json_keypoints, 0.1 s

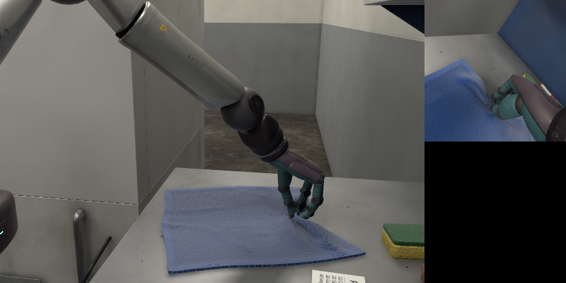R 603 357 17, 2 1 -100, 96 28 2, 1, tips 15 36 125, 21 51 126, 4 52 126, -13 47 121, -28 49 110. Camera 565 -417 375, -16 95 -28, 99 17 0
{"arm": {"points": [600.3, 356.7, 137.1, 592.7, 354.4, 17.0, 612.4, 360.2, 17.4], "thumb": [14.7, 36.0, 125.0], "index": [21.5, 51.4, 125.9], "middle": [3.8, 51.7, 125.6], "ring": [-12.6, 46.7, 121.3], "little": [-27.7, 48.9, 109.6]}}

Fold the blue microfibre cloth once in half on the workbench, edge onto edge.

{"arm": {"points": [599.7, 355.5, 138.0, 592.1, 354.3, 17.9, 611.3, 359.9, 18.3], "thumb": [20.5, 78.5, 101.9], "index": [18.4, 27.5, 114.0], "middle": [4.9, 41.0, 120.0], "ring": [-12.5, 46.4, 121.1], "little": [-27.5, 49.6, 109.5]}}
